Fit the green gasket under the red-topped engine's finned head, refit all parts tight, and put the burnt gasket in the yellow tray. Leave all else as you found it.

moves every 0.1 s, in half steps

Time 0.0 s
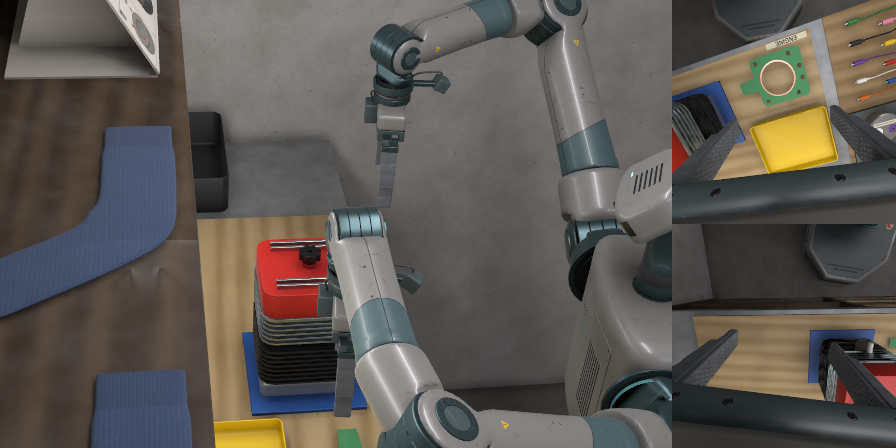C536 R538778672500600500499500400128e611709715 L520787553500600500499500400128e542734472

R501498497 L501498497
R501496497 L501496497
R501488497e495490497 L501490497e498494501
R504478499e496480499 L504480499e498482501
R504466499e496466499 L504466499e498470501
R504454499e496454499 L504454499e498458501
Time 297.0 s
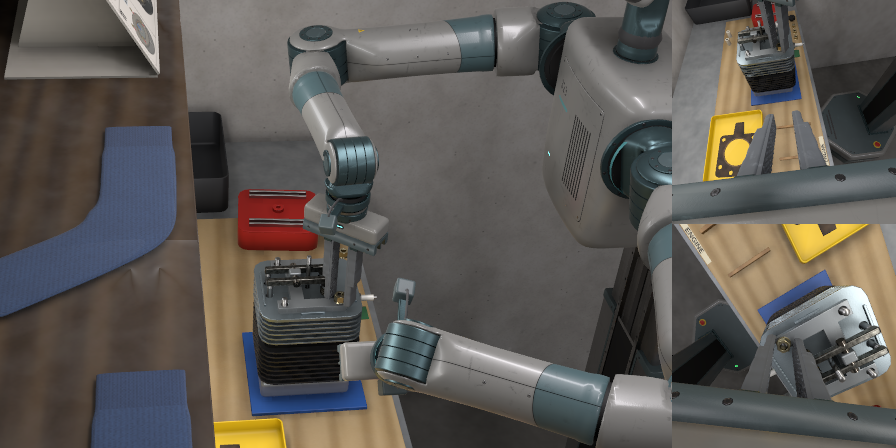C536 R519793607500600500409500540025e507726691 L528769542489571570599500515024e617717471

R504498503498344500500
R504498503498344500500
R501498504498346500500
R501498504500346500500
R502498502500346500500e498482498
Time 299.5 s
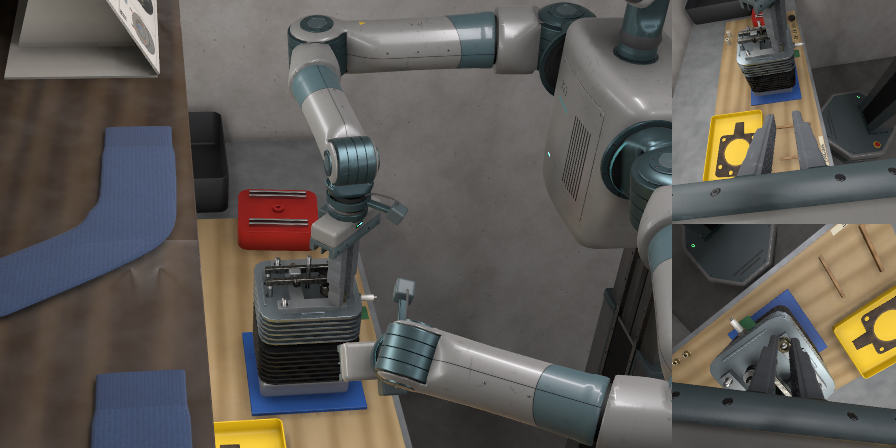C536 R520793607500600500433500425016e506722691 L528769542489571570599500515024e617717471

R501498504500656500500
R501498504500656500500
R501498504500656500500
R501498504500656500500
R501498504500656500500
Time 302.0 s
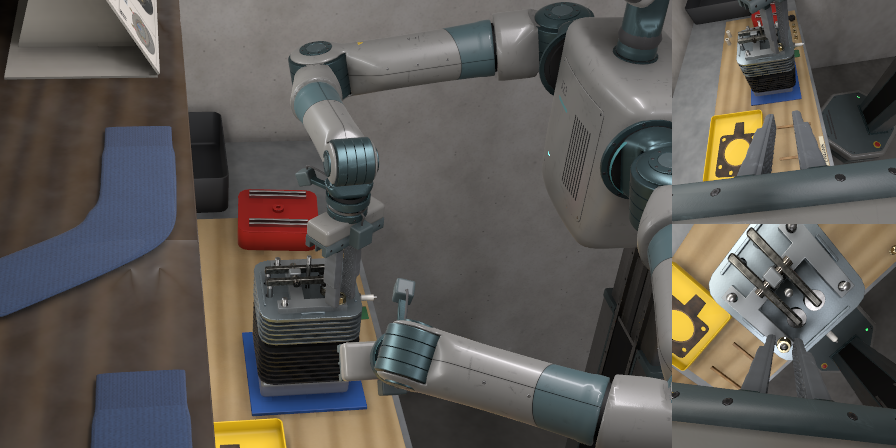C536 R519793607500600500565500576025e508733691 L528769542489571570599500515024e617717471

R502498502498348500500
R501498504498346500500
R501498504498344500500e496474501
R502498502500344500500
R502498502500344500500
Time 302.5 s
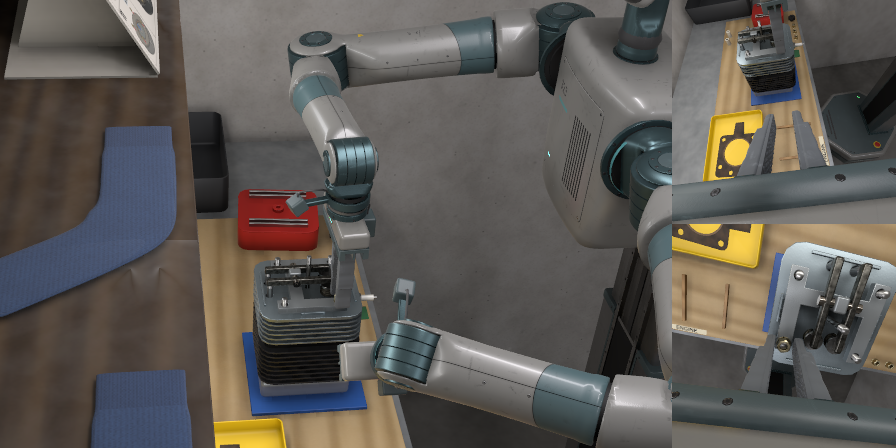C536 R519793607500600500469500595025e507728692 L528769542489571570599500515024e617717471

R502498502500344500500
R504498503498344500500
R502498502498344500500
R502498502498344500500
R502498502500344500500
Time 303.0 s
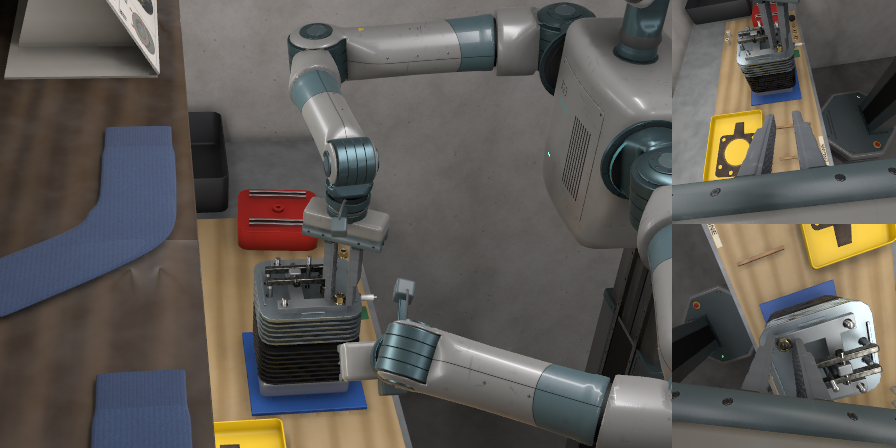C536 R519793607500600500402500521025e507725691 L528769542489571570599500515024e617717471

R502498502500344500500
R502498502500344500500
R502498502498346500500
R504498503498346500500
R503498505500344500500
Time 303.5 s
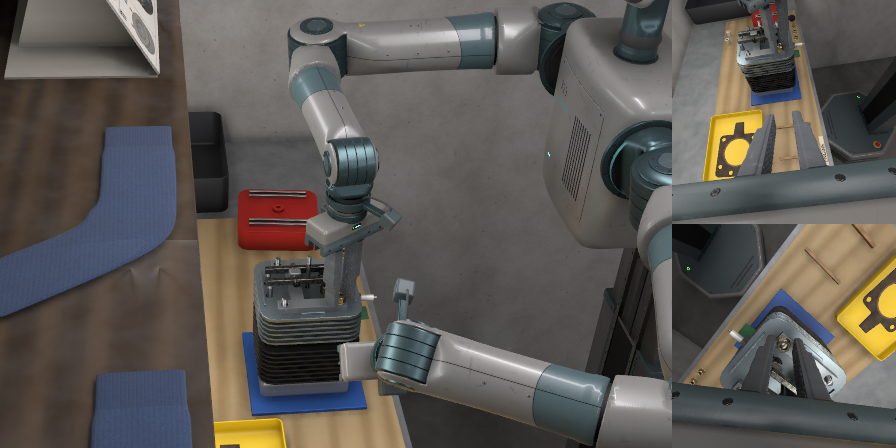C536 R519793607500600500432500427025e506722691 L528769542489571570599500515024e617717471

R503498505500344500500
R502498502500344500500
R502498502500344500500
R502498502500344500500
R502498502500344500500e499482494
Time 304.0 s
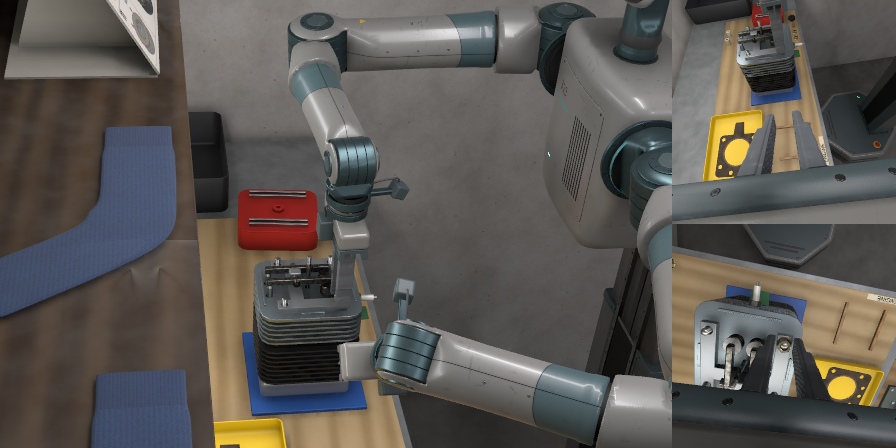C536 R519793607500600500529500404025e506720691 L528769542489571570599500515024e617717471

R502498502500348500500
R502498502500382500500
R502496502500430500475
R502498502500504500500
R502498502500570500500
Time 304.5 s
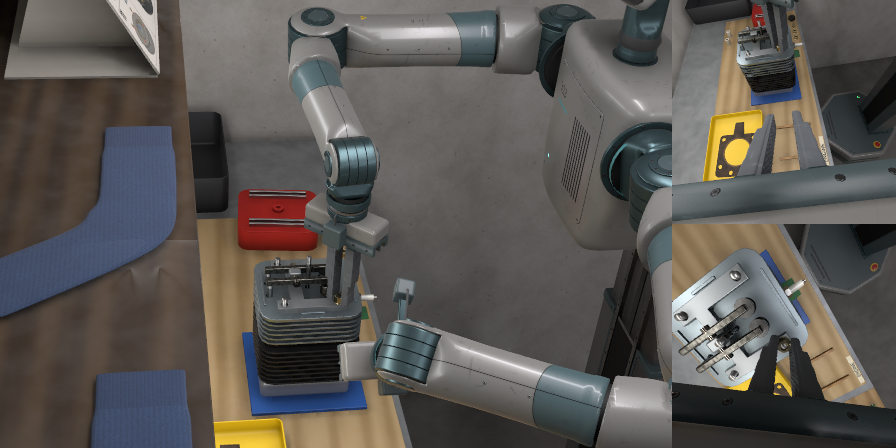C536 R519793607500600500583500444016e506718691 L528769542489571570599500515024e617718471

R502498502500618500500
R502498502500642500500
R502498502500652500500
R502498502500654500500
R502498502500656500500
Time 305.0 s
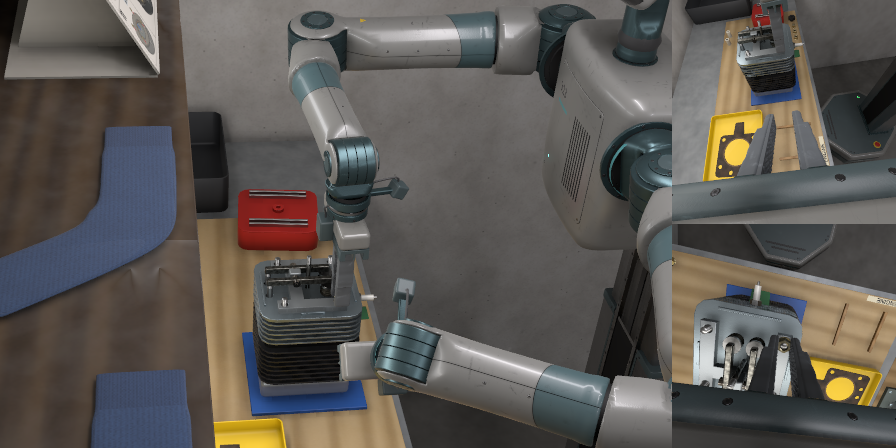C536 R520793607500600500510500401016e506720691 L528769542489571570599500515024e617718471

R501498504500656500500
R501498504500656500500
R501498504500654500500
R501498504502654500500
R502498502502654500500
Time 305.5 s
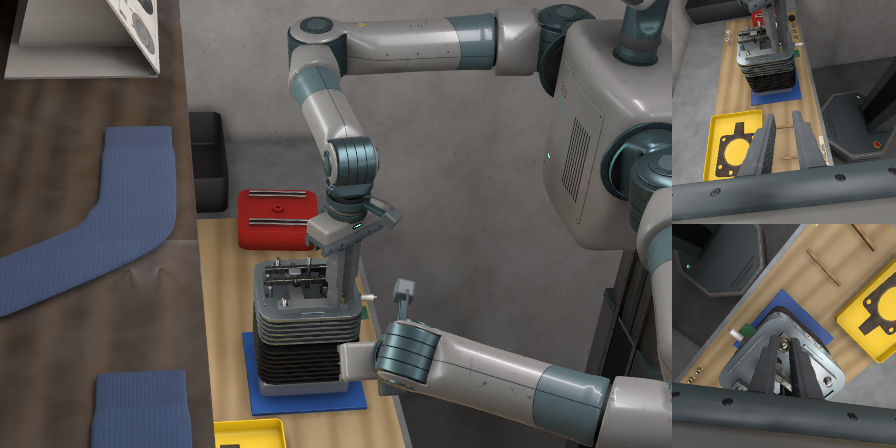C536 R519793607500600500420500440016e506722692 L528769542489571570599500515024e617718471

R502498502502656500500
R502498502500656500500
R502498502500656500500
R502498502500656500500
R502498502500650500500
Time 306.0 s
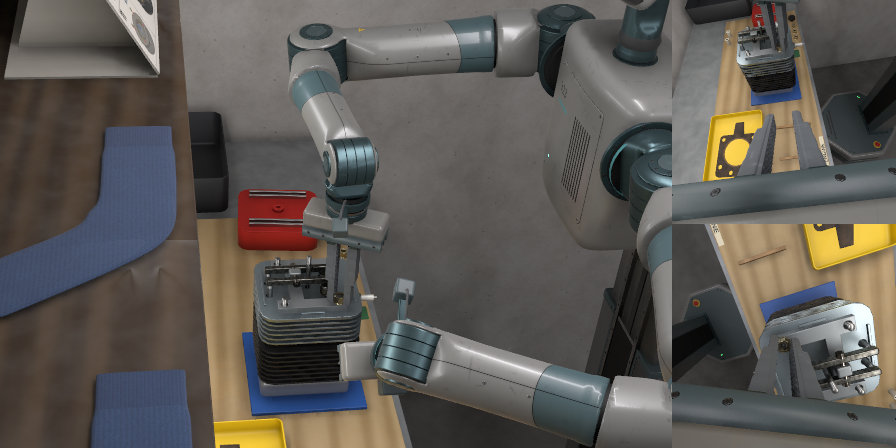C536 R519793607500600500408500539016e507726691 L528769542489571570599500515024e617718471

R502498502500624500500
R501498504500594500500
R501498504500570500500
R501498504500556500500
R502498502500552500500
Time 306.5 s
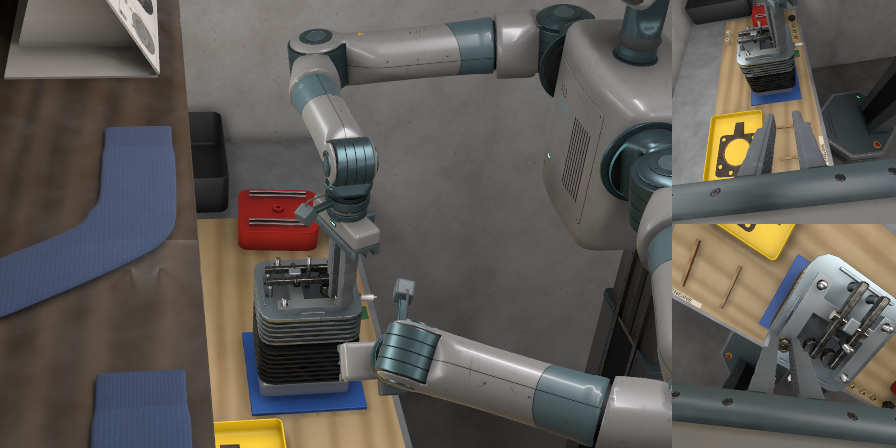C536 R519793607500600500451501587016e507728692 L528769542489571570599500515024e617718471

R502498502500550500500
R502498502500550500500
R502498502500550500500
R502498502500552500500
R502498502500550500500
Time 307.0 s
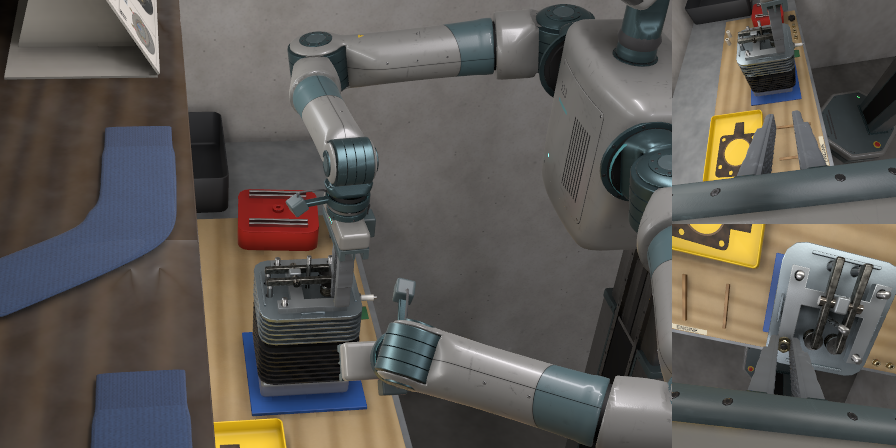C536 R519793607500600500479500598016e507729692 L528769542489571570599500515024e617718471

R502498502500492500500
hold
hold
hold
hold
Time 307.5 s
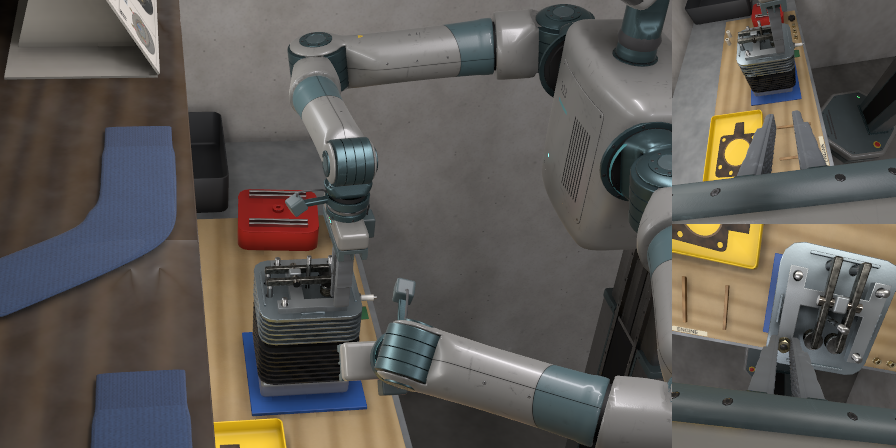C536 R519793607500600500480500598016e507729692 L528769542489571570599500515024e617718471

R504498503500516500500
R504498503500534500500
R504498503500536500500
hold
hold
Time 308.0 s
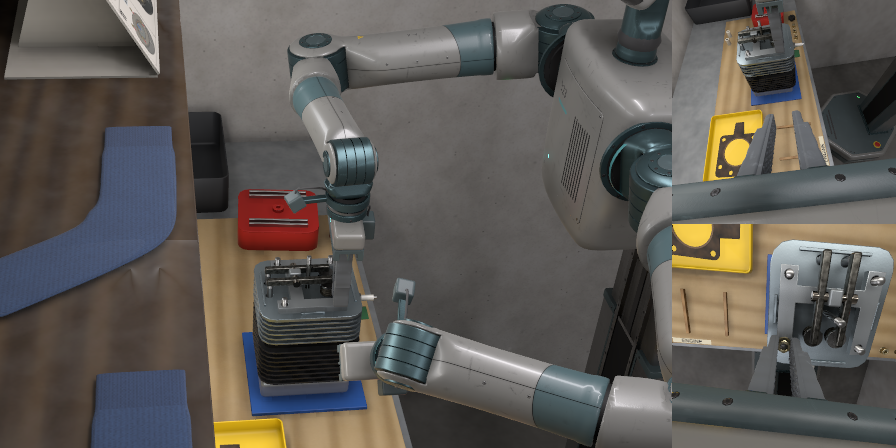C536 R519793607500600500493500600016e507730692 L528769542489571570599500515024e617718471

R502498502
hold
hold
R502498502500504500511
hold
hold
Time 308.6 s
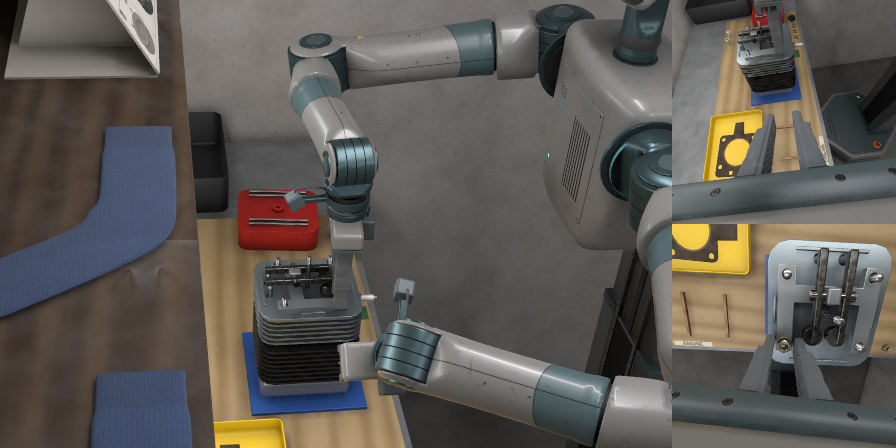C536 R519793607500600500495500600027e507730692 L528769542489571570599500515024e617718471

hold
hold
hold
R502478502
R503456507498498500500
R503436519498488502500
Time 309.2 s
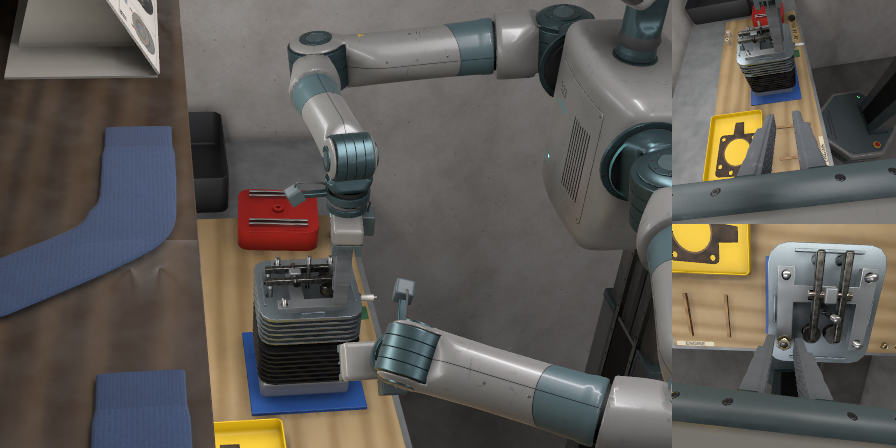C536 R519790607500600500496500600027e507729692 L528769542489571570599500515024e617718471

R508434540500474500500
R510444568500446500500
R514462595500418500500
R513478611500390500500
R516490620500370500500
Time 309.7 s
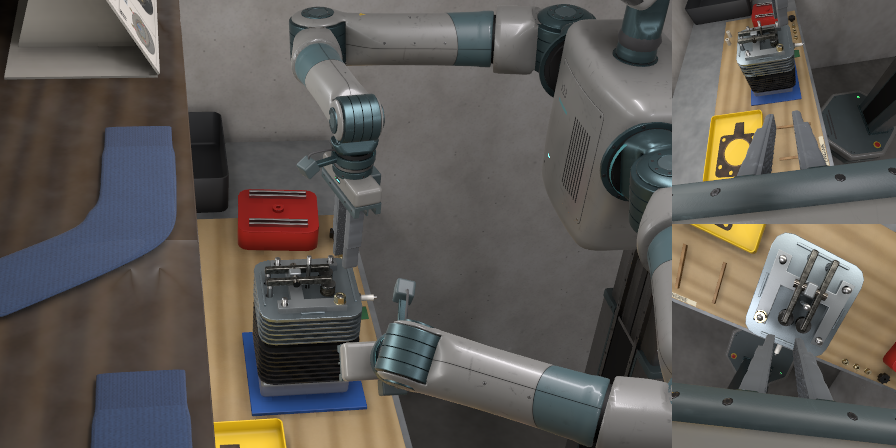C536 R521782622500600499452501588027e507723704 L528769542489571570599500515024e617718471

R516498622500358500500
R516502622500352500500
R516508620500352500500
R516514618500352500500e533500614
R517526614502354500500
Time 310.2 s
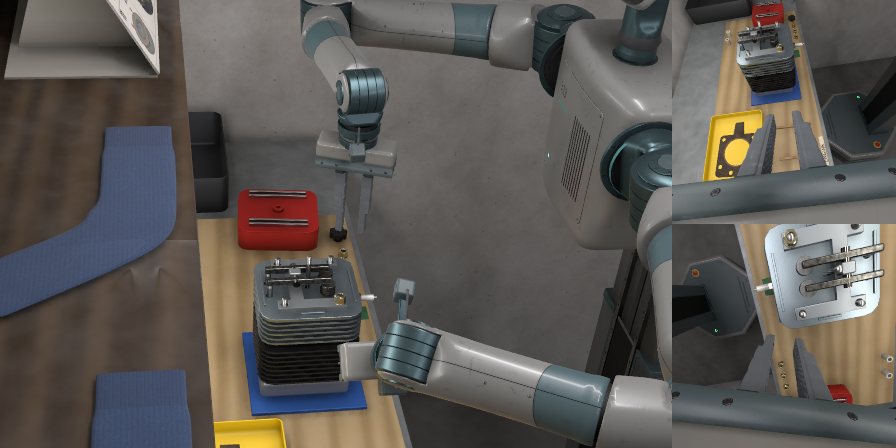C536 R524783644500600499400500510027e511723727 L528769542489571570599500515024e617718471

R515538610502356500500
R515552601502356500500
R514564595500356498500
R511574587500356498500e548528584
R510582580500356500500e549528578
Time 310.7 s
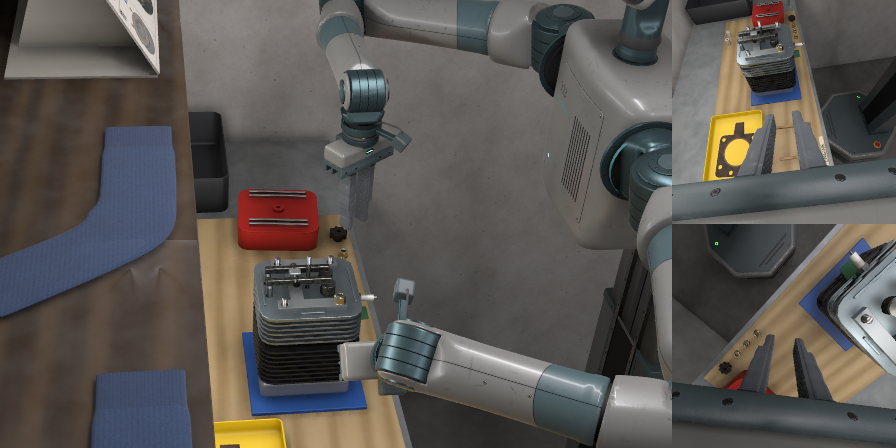C536 R526794663500600500435500424027e520727746 L528769542489571570599500515024e617718471

R510588576500356500500e548526570
R511590573500356500500e547526566
R511592573500358500500e547522562
R511594573500362500500
R510598568500376500500
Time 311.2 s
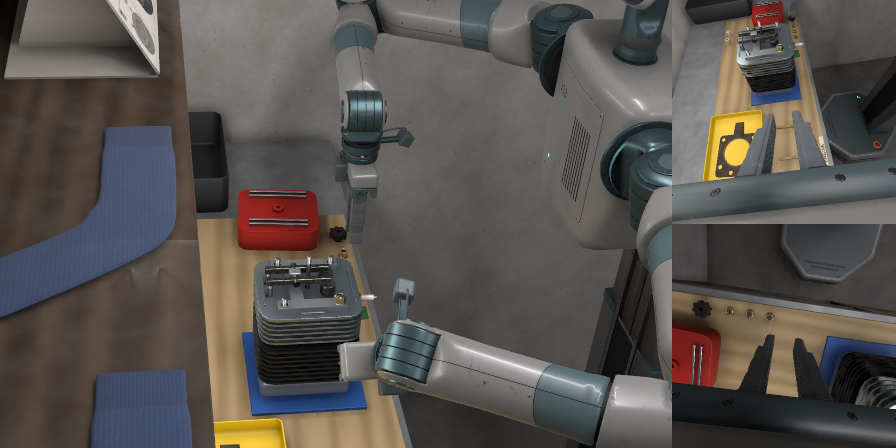C536 R527812677500600500524500403027e529731760 L528769542489571570599500515024e617718471

R509602562500400500500
R509596548500430502500
R505584533
R505560517500482502500
R503534509
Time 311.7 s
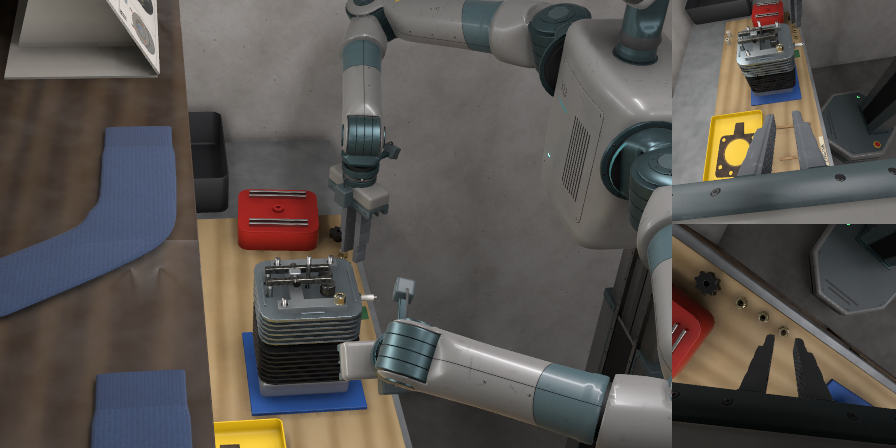C536 R528829684500600500559500419027e535738765 L528769542489571570599500515024e617718471

hold
R502504500
R502500500500500500500
hold
hold
R500516500500502500500
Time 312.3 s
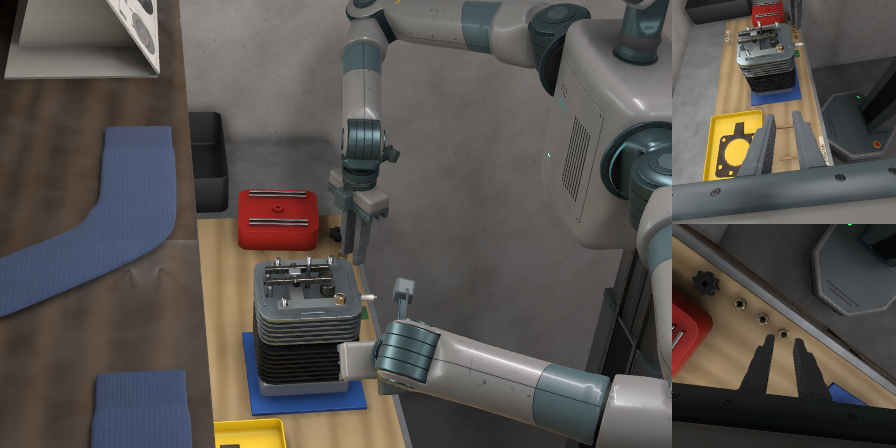C536 R528830684500600500559500419027e536739765 L528769542489571570599500515024e617718471

R500536500500504500500
R500560500
R500570502500504500500
R500564502
R502550502
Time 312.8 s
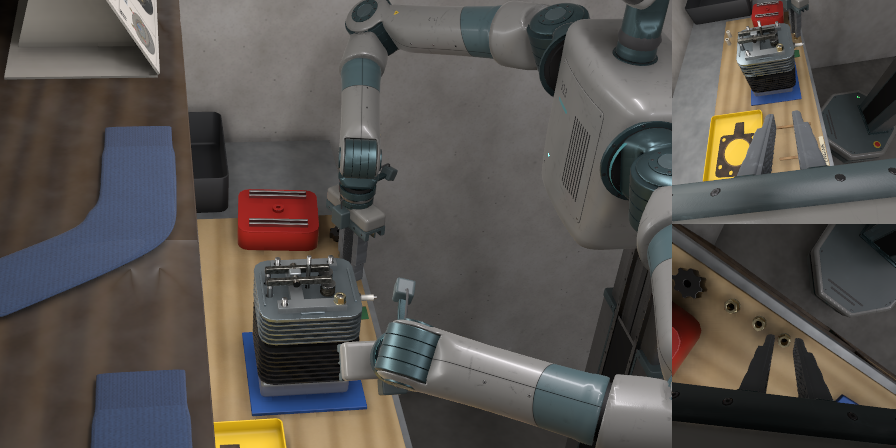C536 R528841684500600501557500418027e536744763 L528769542489571570599500515024e617718471

R502530502
hold
hold
hold
hold
R502498500500500500473
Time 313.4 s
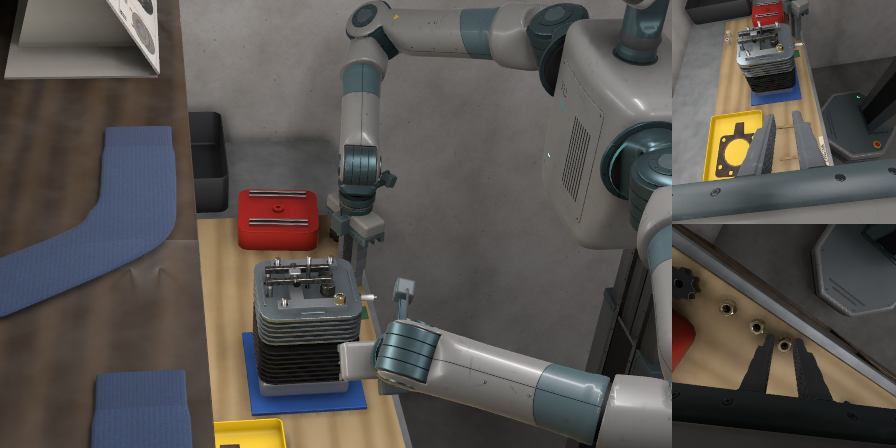C536 R528844684500600501557500418027e536746763 L528769542489571570599500515024e617718471

hold
hold
hold
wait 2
R502476502e494482501
R498452498
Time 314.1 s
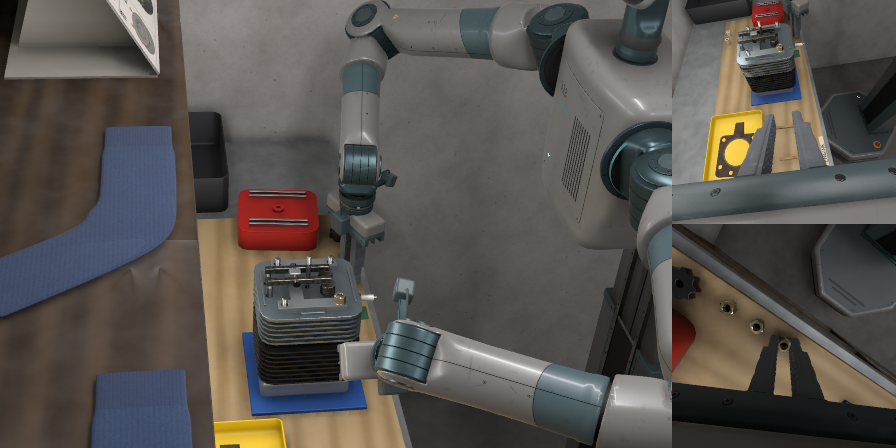C536 R528843684500600501557500418016e536746763 L528769542489571570599500515024e617718471

R489414482498496500500
R477388464500494500500
R464370444500488500500
R456364431500482500500
R449362421500476498500
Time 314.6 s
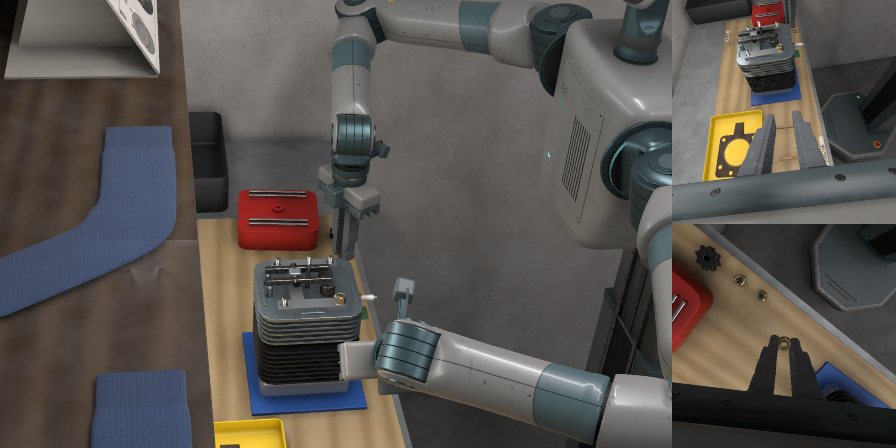C536 R522821675500600500562500422016e530736759 L528769542489571570599500515024e617718471

R446362417500470498500
R446364415500466500500e437418422
R446364415500464500500
R446366415500464500500
R446370415500464500500
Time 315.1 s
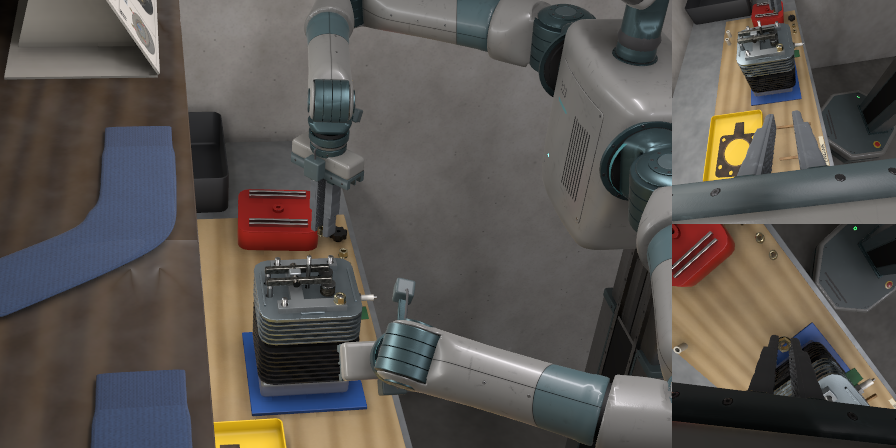C536 R511795659501600501578500438016e518721744 L528769542489571570599500515024e617718471

R448388419500464500500
R449410421500464500500
R444440415500468500500
R438466403500472502500
R436494401500480502500
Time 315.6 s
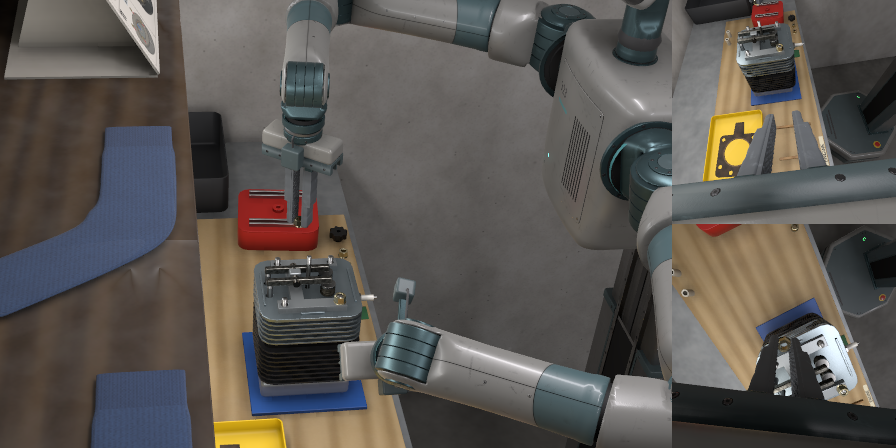C536 R500781641501600501590500456016e511711727 L528769542489571570599500515024e617718471

R439516408500486502500
R457536435498492502500
R476546462
R490538486498498502500
hold
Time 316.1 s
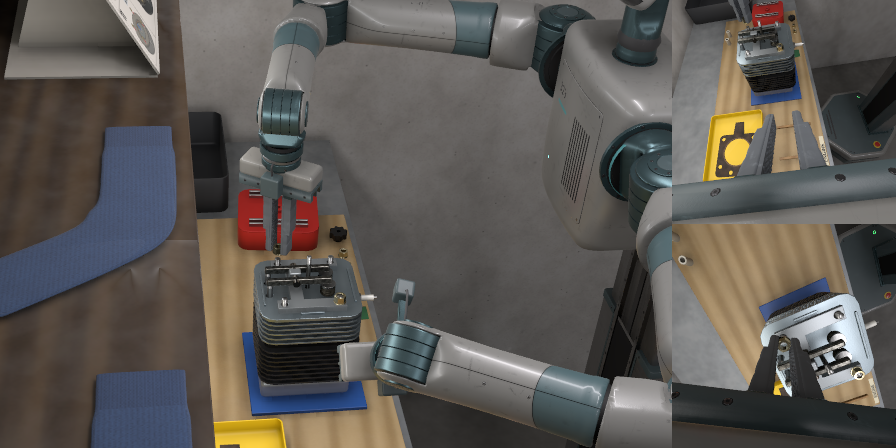C536 R493787630501600501592500461016e508715714 L528769542489571570599500515024e617718471

hold
R502502502
hold
hold
hold
R503502505
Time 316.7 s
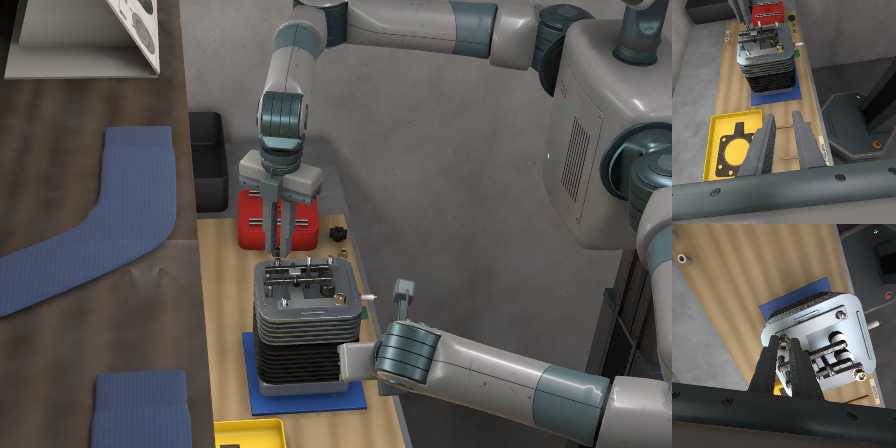C536 R493788630500600501592500461016e508716714 L528769542489571570599500515024e617718471

R503504505
R503508505
R502512502e499502494
R502514502
R502514502
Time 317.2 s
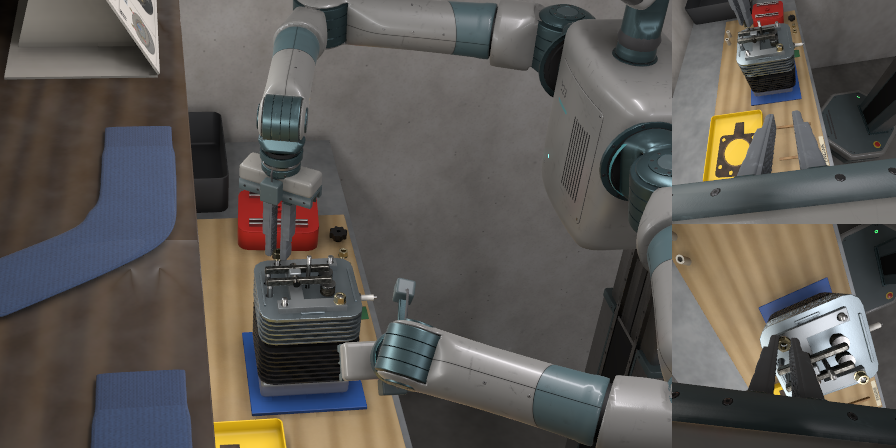C536 R493789631501600501592500461016e508716714 L528769542489571570599500515024e617718471

R502512502
R501510504
hold
hold
R504502503500546500500
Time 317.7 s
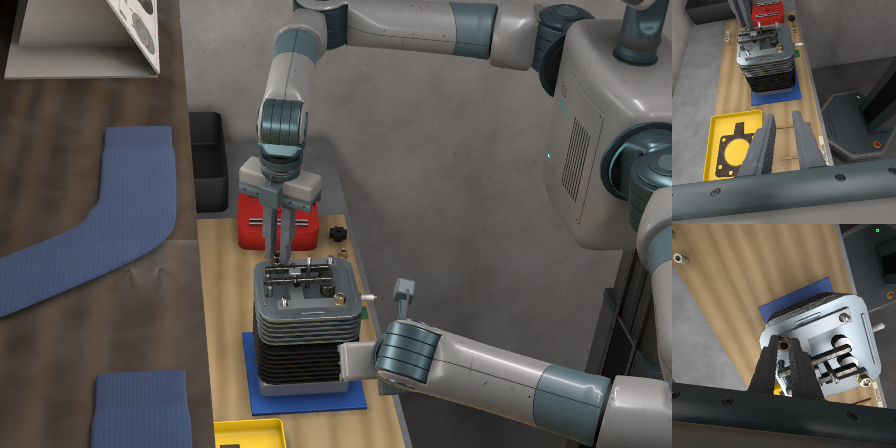C536 R493791630500600501592500461016e508717714 L528769542489571570599500515024e617718471

R504502503500592500500
R504502503500632500500
R504502503500648500500
R504502503500654500500
R504502503500656500500
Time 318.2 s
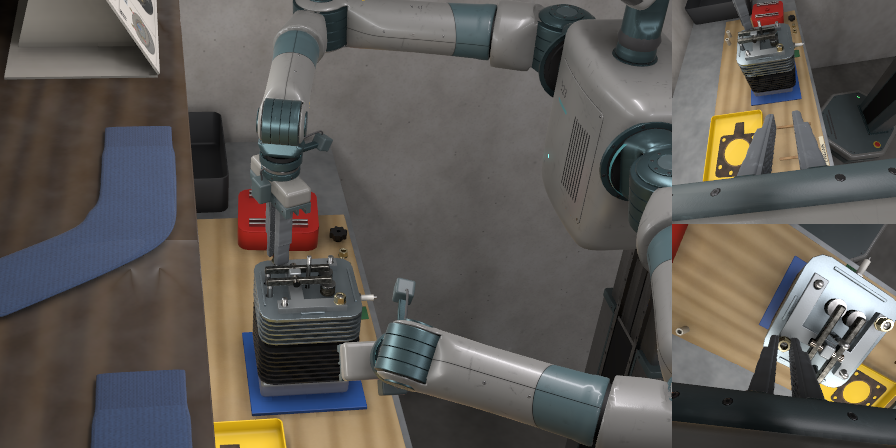C536 R493791630501600500540500408016e508718714 L528769542489571570599500515024e617718471

R504502503500658500500
R504502503500658500500e500508498
R504502503500658500500
R504502503500658500500
R502502502500658498500
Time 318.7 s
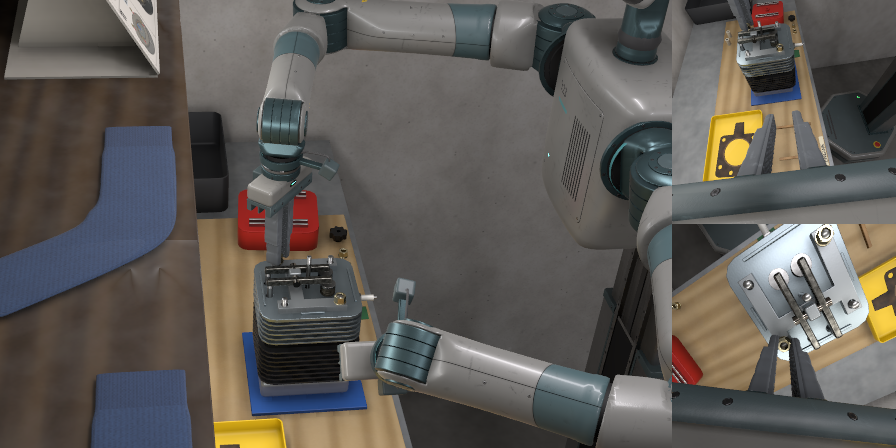C536 R493791630500600500441500419016e508719715 L528769542489571570599500515024e617718471

R502502502500658498500
R502502502500658498500e499506494
R502502502500658500500
R502502502500658500500
R502502502500658500500
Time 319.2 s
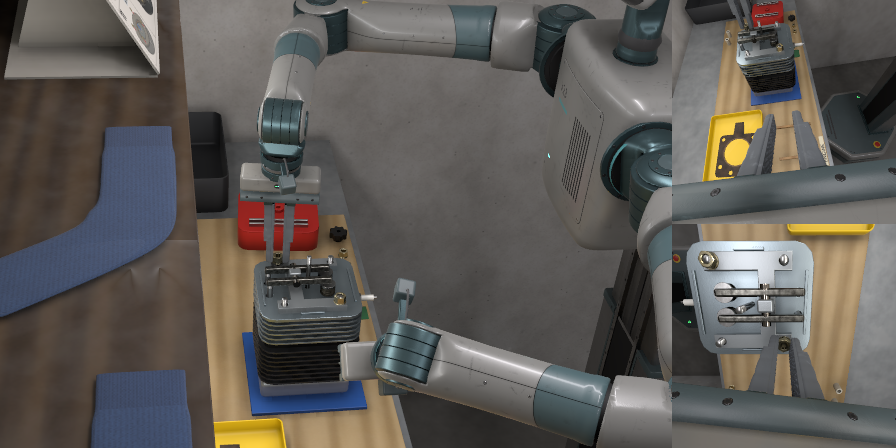C536 R493792630500600499401500510016e508720715 L528769542489571570599500515024e617718471

R502502502500656500500
R502502502500656500500
R502502502500656500500
R502502502500658500500
R502502502500658500500
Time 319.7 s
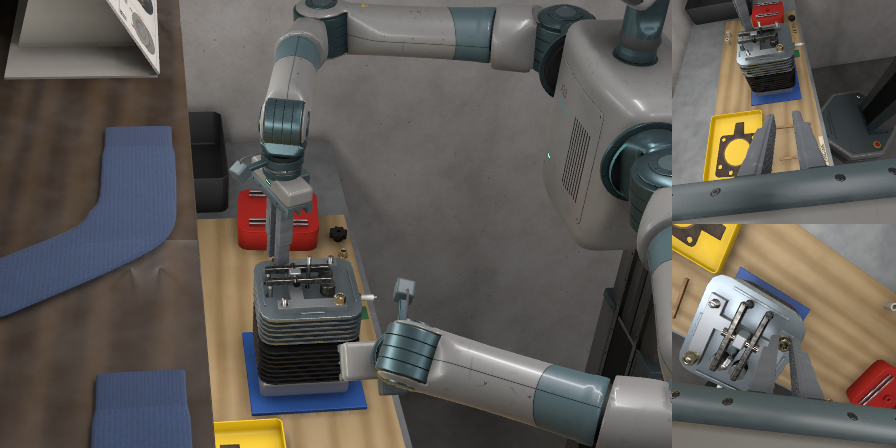C536 R493792630499600499458500591016e508723715 L528769542489571570599500515024e617718471

R502502502500658500500e500512490
R502502502500658498500
R502502502500658498500
R502502502500658500500
R502502502500658500500
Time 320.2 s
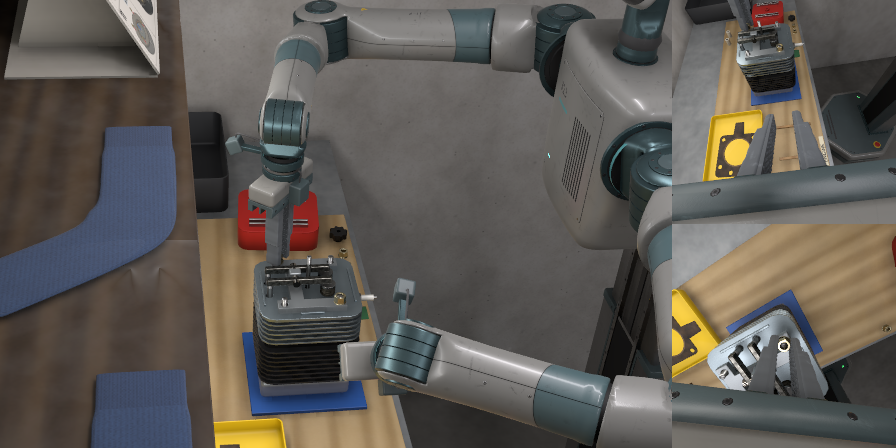C536 R493792630499600500558500582016e508725715 L528769542489571570599500515024e617718471

R502502502500656500500e500512490
R502502502500624500500
R502502502500580500500
hold
hold
